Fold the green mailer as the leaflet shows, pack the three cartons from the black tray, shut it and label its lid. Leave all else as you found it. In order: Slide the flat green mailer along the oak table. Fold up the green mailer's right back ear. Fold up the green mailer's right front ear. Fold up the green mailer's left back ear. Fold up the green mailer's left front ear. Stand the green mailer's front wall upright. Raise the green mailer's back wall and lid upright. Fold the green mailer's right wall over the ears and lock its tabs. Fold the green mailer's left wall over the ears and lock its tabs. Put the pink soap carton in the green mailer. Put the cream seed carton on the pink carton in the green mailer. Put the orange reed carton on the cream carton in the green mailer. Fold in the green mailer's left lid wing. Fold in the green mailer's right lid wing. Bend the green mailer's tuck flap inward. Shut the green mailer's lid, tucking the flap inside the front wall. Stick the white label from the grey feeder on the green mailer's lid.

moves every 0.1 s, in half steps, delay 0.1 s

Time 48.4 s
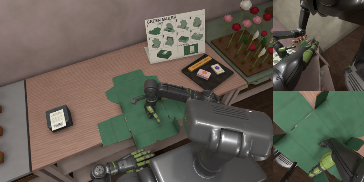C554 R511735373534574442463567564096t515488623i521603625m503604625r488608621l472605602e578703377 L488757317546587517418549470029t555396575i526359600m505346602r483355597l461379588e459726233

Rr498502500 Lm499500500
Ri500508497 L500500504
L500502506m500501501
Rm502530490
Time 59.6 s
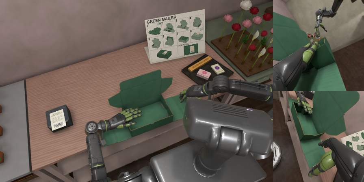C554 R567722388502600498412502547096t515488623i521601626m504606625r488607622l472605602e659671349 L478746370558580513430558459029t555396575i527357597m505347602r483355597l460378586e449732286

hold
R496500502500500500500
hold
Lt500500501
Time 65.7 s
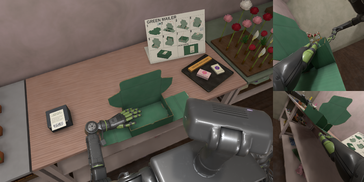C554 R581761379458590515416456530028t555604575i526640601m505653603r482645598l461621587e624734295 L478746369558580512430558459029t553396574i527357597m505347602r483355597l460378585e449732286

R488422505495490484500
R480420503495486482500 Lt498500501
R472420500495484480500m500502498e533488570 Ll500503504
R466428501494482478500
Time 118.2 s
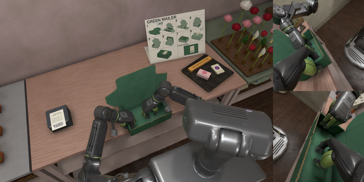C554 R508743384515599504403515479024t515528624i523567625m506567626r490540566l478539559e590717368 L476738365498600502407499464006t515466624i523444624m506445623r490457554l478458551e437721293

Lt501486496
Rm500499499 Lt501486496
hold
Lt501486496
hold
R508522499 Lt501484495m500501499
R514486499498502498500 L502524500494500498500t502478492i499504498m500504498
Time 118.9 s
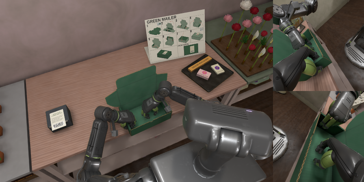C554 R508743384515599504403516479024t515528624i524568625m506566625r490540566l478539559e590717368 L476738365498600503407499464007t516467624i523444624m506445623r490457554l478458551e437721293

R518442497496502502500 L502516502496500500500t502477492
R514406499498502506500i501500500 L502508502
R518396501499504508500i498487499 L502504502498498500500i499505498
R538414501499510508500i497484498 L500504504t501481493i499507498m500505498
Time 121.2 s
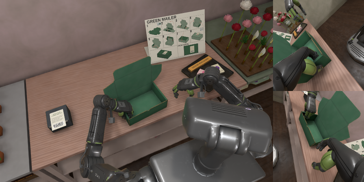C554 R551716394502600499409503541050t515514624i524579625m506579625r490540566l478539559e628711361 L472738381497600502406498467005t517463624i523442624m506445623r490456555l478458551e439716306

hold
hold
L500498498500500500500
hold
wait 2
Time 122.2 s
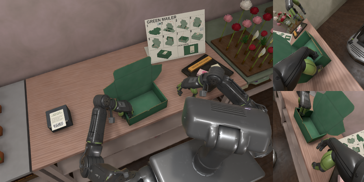C554 R560715398502600499417502556050t515514624i524579625m506579625r490540566l478539559e634709358 L472738381496600502406497467006t517464624i523442624m506444623r490456555l478458551e439716306

R558496526500532502500 L500480498t500504500i500495500m500495500
R556494526502532500500 L498458496t499511500i500489501m500489501r500501502l500501502
R558494526502532500500e524494478 L498444496i500491501r500502506l500501503
R558496524500532500500e522496478 L498438496t499507500i501496501m500493502r500501504l501503504
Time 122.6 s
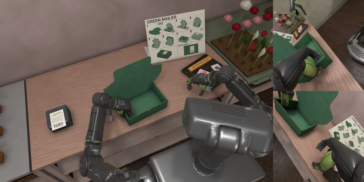C554 R573715404500600499433501574050t515514624i524579625m506579625r490540566l478539559e641707352 L472731380497600503406498467025t516473624i523432625m507434624r490458558l478459553e438714308

R558496524500532500500e521494480 L497440492500498498500t499513500i500489500m500487501r500502506l501501505
R554494522502530500500 L493446480500496498500i500490500r500501505
R533496514502518498500 L480460449500488496500i500491500m500491500l500500503e465490460
L468476418500480494500e446492416
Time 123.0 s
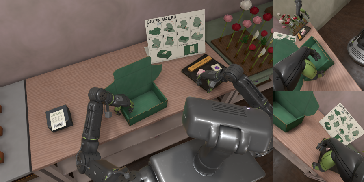C554 R584714409500600499449501586050t515514624i524579625m506579625r490540566l478539559e645706348 L470719375498600502407499463048t515485624i523422625m507422625r490459564l478461558e433710306

L463486404502478494500r500500502l500500501
R498496496500500500500 L463486402502478494500l501500501
L465486404499476492500
L465486404499476492500
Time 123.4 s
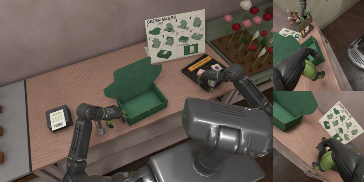C554 R583714409500600499450501586050t515514624i524579625m506579625r490540566l478539559e645706348 L462716354503600504415504447050t515486624i524421625m507421625r490459566l479461559e424709282

L467486404500478494500
L467486410500480494500e498484386
L480492445500488496500e505494433
hold
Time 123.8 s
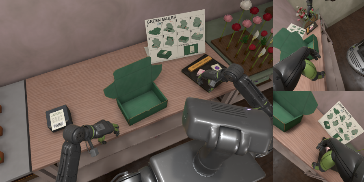C554 R583714408500600499449501586050t515514624i524579625m506579625r490540566l478539559e645706348 L456714337506600505424508436050t515486624i524421625m507421625r490459566l479461559e422706259

L500500500
hold
hold
hold
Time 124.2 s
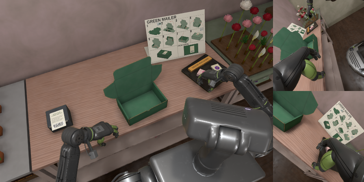C554 R583714409500600499449501586050t515514624i524579625m506579625r490540566l478539559e645706348 L456714337506600504424508436050t515486624i524421625m507421625r490459566l479461559e422706259

L500498496
R500498498 L498500494
hold
L500498498
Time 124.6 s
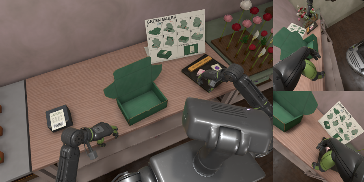C554 R583714409500600499449501586050t515514624i524579625m506579625r490540566l478539559e645706348 L456714337506600504424508436050t515486624i524421625m507421625r490459566l479461559e422706258

hold
hold
B500499501
B502491507
B505477518
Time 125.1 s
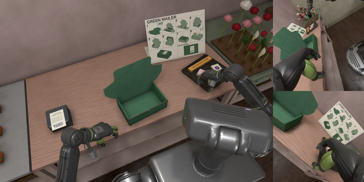C554 R582713410501600499448501586050t515514624i524579625m506579625r490540566l478539559e646706350 L456714336507600505425508435050t515486624i524421625m507421625r490459566l479461559e423706258

B507463529
B509456534
B509457533
B507466527
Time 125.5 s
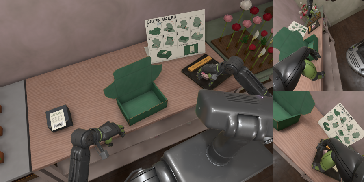C554 R588715425500600499440501580050t515514624i524579625m506579625r490540566l478539559e654706369 L469714339505600505431507428050t515486624i524421625m507421625r490459566l479461559e441706257

B504481516
hold
L489502489
hold
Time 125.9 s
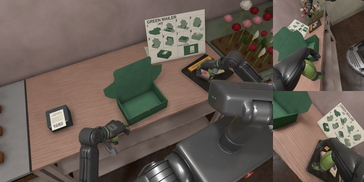C554 R586714426501600499439501579050t515514624i524579625m506579625r490540566l478539559e655706375 L469714338506600505433508426050t515486624i524421625m507421625r490459566l479461559e446706256

hold
hold
hold
hold
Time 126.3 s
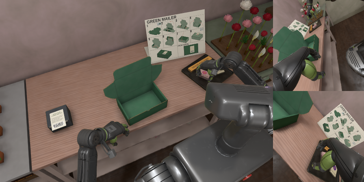C554 R586714427500600499439501579050t515514624i524579625m506579625r490540566l478539559e655706374 L469714338505600505433507426050t515486624i524421625m507421625r490459566l479461559e446706256

hold
hold
R515512535500490500500t500488500i500512500m500512500
R532528574500480500500t500480500i500519500m500522500
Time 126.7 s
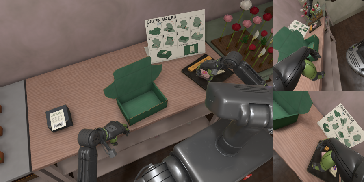C554 R588716432501600499435501576062t515509625i524586626m506585625r490540566l478539559e656706375 L469714338506600505433508426050t515486624i524421625m507421625r490459566l479461559e446706256

R539536587502476502500t500481500i500516500
R537536588502476502500t500487500i500509500
R537534588502476500500i500506500
R534534584502478500500
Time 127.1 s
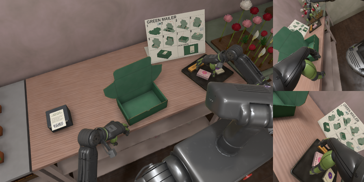C554 R596724451500600499422501562095t515491624i524601626m506601625r490540566l478539559e653704378 L469714338506600505433508426050t515486624i524421625m507421625r490459566l479461559e446706256

R527550562502482500500
R517560539502488500500
R509542517502494500500
hold
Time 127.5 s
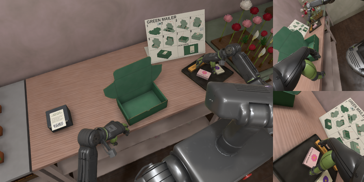C554 R599734459500600500417500556095t515492624i524602626m506601625r490540566l478539559e649705382 L469714338506600505433508426050t515486624i524421625m507421625r490459566l479461559e446706256

hold
hold
hold
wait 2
R500496500
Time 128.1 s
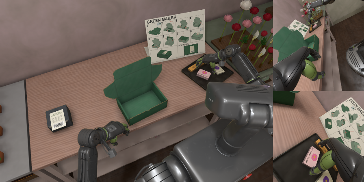C554 R599734459500600500417500556095t515492624i524602626m506601625r490540566l478539559e649705381 L469714338506600505433508426050t515486624i524421625m507421625r490459566l479461559e446706256

hold
hold
hold
R496516500t500504501i500501500m500498500
R494536502t500508502i500498501m500496501r500500499l501500499
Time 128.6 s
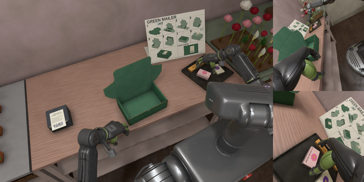C554 R599735459500600500417500556094t515492624i524602625m506601625r490540566l478539559e648706382 L469714338506600505433508426050t515486624i524421625m507421625r490459566l479461559e446706256

R496538500t500503501i500501500m500499501r500499500l501500500
R498528500t500505501i500498500m500498500r500500499l501500499
R500520498t500503499i500492499m500490499r500500501l500500501
R500512498t500496499i500491500
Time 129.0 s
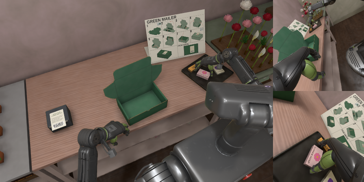C554 R598743460500600500417500556083t515499626i524598627m506596625r490540565l479539559e647708381 L469714338506600505433508426050t515486624i524421625m507421625r490459566l479461559e446706256

Rm500488500
Ri500492499m500501500
Rt501503500i500502499m500500501
Rt501510501i500501500m500499500r500500498l500500498
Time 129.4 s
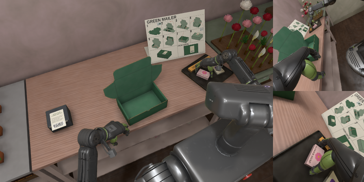C554 R598743460500600500417500556082t514492624i524589626m506589625r490540566l479539560e647709380 L469714338506600505433508426050t515486624i524421625m507421625r490459566l479461559e446706256

Rt501514502i500500501m500494500r500500497l501500497
Rt500512501i500496501m500493499
Ri500496500m500492499r500500497l501501497
Rr500500497
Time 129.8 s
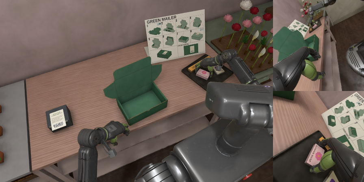C554 R598743460500600500417500556075t516499625i524590626m506589625r490540563l479540556e647709380 L469714338506600505433508426050t515486624i524421625m507421625r490459566l479461559e446706256

Rt499509501l501500498
Rr500500497l500500498
Rl500500498
hold
R500494498r500501497l500501498
R500474498
R500448498500502500500
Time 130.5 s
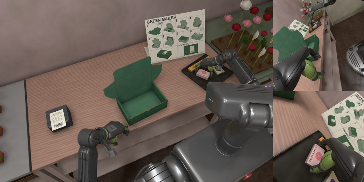C554 R598742460500600500417500556076t515499625i524590626m506589625r490541558l479541552e647708381 L469714338506600505433508426050t515486624i524421625m507421625r490459566l479461559e446706256

R500420498
R496406494r500501499l500501499
R481412485500504500500
R460436473500510500500
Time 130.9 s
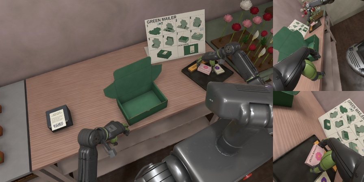C554 R596724459500600500418500558076t515499625i524590626m506589625r490542557l478542551e648702384 L469714338506600505433508426050t515486624i524421625m507421625r490459566l479461559e446706256

R437462459500514500500r499501499
R418482446500518500500
R409492440500522500500
R407494441500522500500e458530505
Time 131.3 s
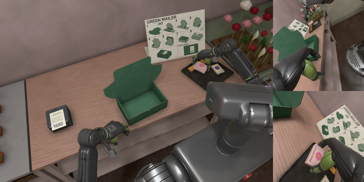C554 R583719450501600500426500567076t515499625i524590626m506589625r490542556l478542551e644705385 L469714338506600505433508426050t515486624i524421625m507421625r490459566l479461559e446706256

R409494440500522502500e446532508
R409494440500522502500
R409494440500522500500
R409494440500520500500
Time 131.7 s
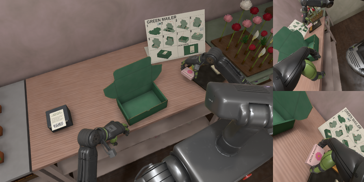C554 R562718437500600500438500578076t515499625i524590626m506589625r490542556l478542551e631711387 L469714338506600505433508426050t515486624i524421625m507421625r490459566l479461559e446706256

R409494440500520500500
R410494442500518500500
R408496445500514500500
R408498447500510500500
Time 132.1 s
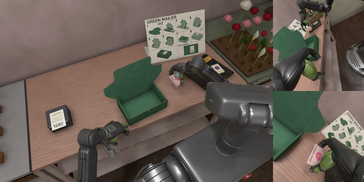C554 R539717424500600500451500587076t515499625i524590626m506589625r490542556l478542551e612714390 L469714338506600505433508426050t515486624i524421625m507421625r490459566l479461559e446706256

R406500449500506500500
R406502451
R406502451e417492492
R408502453e430474503
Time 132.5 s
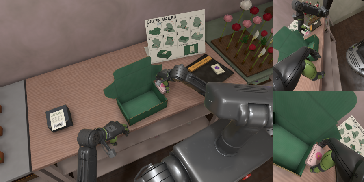C554 R521718414501600500454500589076t515499625i524590626m506589625r490542556l478542551e592714389 L469714338506600505433508426050t515486624i524421625m507421625r490459566l479461559e446706256

R410504454e441458514
R417508456500500502500e447452518
R431522465e459460513
R450538476e475472508
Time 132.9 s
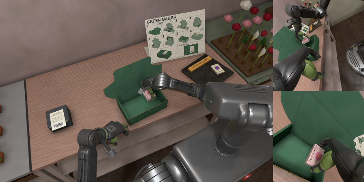C554 R501720404501600500453500588076t515499625i524590626m506589625r490542556l478542551e580705392 L469714338506600505433508426050t515486624i524421625m507421625r490459566l479461559e446706256

R471560486e494490504
R490572495e508514495
R500572502t501509501r500501500e513528487
R502564502e511526485
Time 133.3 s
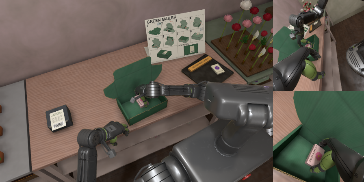C554 R494734402501600500453500588076t515499625i524590626m506589625r490542556l478542551e581706391 L469714338506600505433508426050t515486624i524421625m507421625r490459566l479461559e446706256

R504550500
R504532500
R502514500
hold
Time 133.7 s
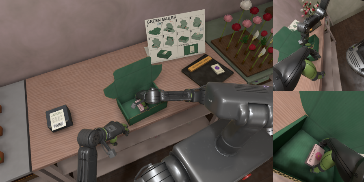C554 R494744402500600500453500589076t516499625i524590626m506589625r490543556l478542551e582709389 L469714338506600505433508426050t515486624i524421625m507421625r490459566l479461559e446706256

hold
Rt500505501i500499500m500497500
Rt500499500i500499500m500499500
Ri500501500m500501500
R504500498
R504500498t500501500
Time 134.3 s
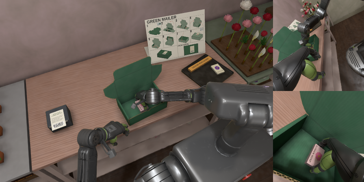C554 R494744402500600500453500588079t516497625i524591626m506590625r490543556l478542551e582710389 L469714338506600505433508426050t515486624i524421625m507421625r490459566l479461559e446706256

Rm500499500
R502498500t500501500i500499500
hold
Rm500498500
hold
Rt500502500
R504498500m500498500
hold
R504498500t500502501
hold
Rm500498500
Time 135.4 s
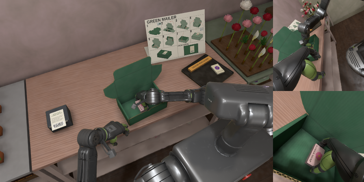C554 R495744402500600500453500588078t516497625i524591625m506590625r490543556l478542551e583710389 L469714338506600505433508426050t515486624i524421625m507421625r490459566l479461559e446706256

Rt500499500i500503500m500501500
Ri500504500
Rt500499500i500503500m500502500
Rt500499500i500501500
Rt500499500
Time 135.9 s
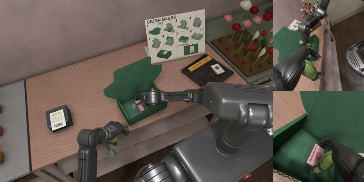C554 R495744402500600500453500588082t516496625i524594626m507592625r490543556l478542551e583710389 L469714338506600505433508426050t515486624i524421625m507421625r490459566l479461559e446706256

Ri500503500m500506500r500499502l500499501
Rt499502500r500500504l500500503
Rt499502500r500499504l501498505
Rr500499504l500499503
R502490500r500499502l500500502
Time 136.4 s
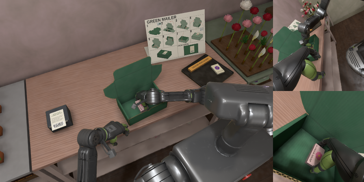C554 R495744402500600500453500588085t515497625i524597626m507597625r490542561l478540555e583710389 L469714338506600505433508426050t515486624i524421625m507421625r490459566l479461559e446706256

R502454498r500500502l500500502
R502414498r500500502
R506398500r500499503
R516406505t500499499r500499503l501500501e494446533
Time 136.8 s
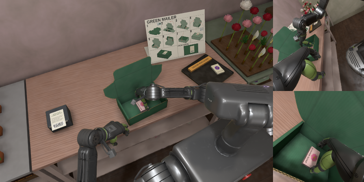C554 R495727402500600500453500588085t515497625i524597626m507597625r490541564l478540557e580705392 L469714338506600505433508426050t515486624i524421625m507421625r490459566l479461559e446706256

R547438517l501500501e533452542
R580466530500502500500l500500501e569476535
R597482535r500500501l500500501e584496524
R599484537e592498517
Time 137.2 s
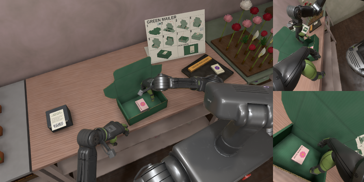C554 R510720408500600501454499589086t515496624i524597626m507597625r490541565l478540558e593698399 L469714338506600505433508426050t515486624i524421625m507421625r490459566l479461559e446706256

R597488535e593496513
R595488537t500495500i500505500m500505500l501499501
R595490541
R594492545498502500500
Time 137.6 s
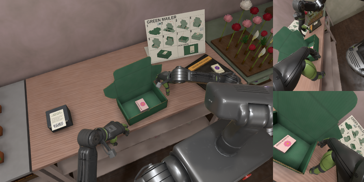C554 R533717418500600501454499589095t515491624i524602625m507602625r490541566l479539559e614697401 L469714338506600505433508426050t515486624i524421625m507421625r490459566l479461559e446707256

R594498549
R592502549500504500500
R592502551
R590500552500504500500
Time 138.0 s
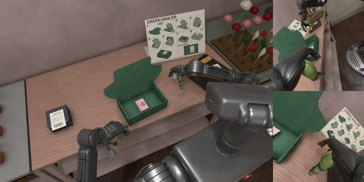C554 R551718427500600500456500590096t515491624i524602625m507602625r490541566l479539559e635694397 L469714338506600505433508426050t515486624i524421625m507421625r490459566l479461559e446706256

R590500552500504500500e578466474
R592502553500504500500
R592502551500504500500
R592502551500504500500
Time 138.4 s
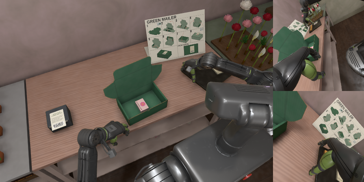C554 R570719439500600500458500591096t515491624i524602625m507602625r490541566l479539559e651687390 L469714338506600505433508426050t515486624i524421625m507421625r490459566l479461559e446706256

R590500552
R590500552502504500500
R590502550
R590500552500504500500
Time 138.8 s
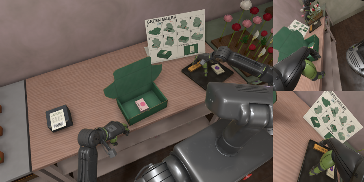C554 R590720451500600500460500592096t515491624i524602625m507602625r490541566l479539559e662680383 L469714338506600505433508426050t515486624i524421625m507421625r490459566l479461559e446706256

R590500552500504500500
R590500552502504500500
R590502550502504498500
R588502548500504498500
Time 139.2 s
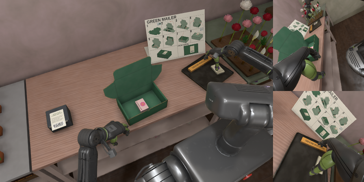C554 R610721462500600500463500593096t515491624i524602625m507602625r490541566l479539559e666676379 L469714338506600505433508426050t515486624i524421625m507421625r490459566l479461559e446706256

R579510544500504500500
R569524539
R544554523
R517572509
